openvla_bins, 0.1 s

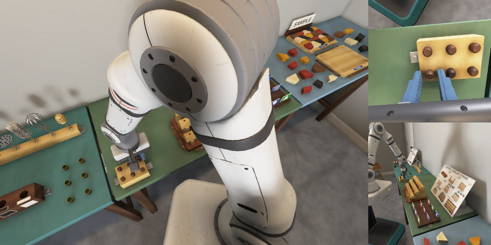R -168 133 650, 0 55 83, -88 39 -26, 26. Camera 673, 0 -55 -83

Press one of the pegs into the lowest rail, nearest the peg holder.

128 128 128 128 128 128 60
